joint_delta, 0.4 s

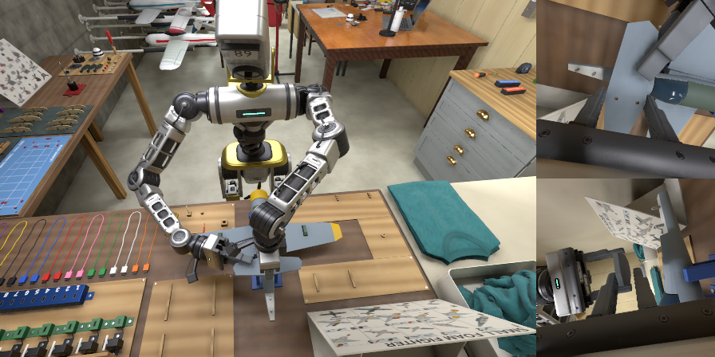R joints 39 39 -52 87 145 -30 -3, 542 -53 172, 42 91 0, 1 -1 -100, 24. L joints 101 -2 -111 47 112 -82 -44, 556 -1 181, 0 0 -100, -100 0 0, 55. Torso joints 475. Base. Camera 870 -34 851, -69 7 -72, 11 99 0

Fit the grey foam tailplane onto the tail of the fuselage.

R500461515480444501536500 L500500500500500500500499
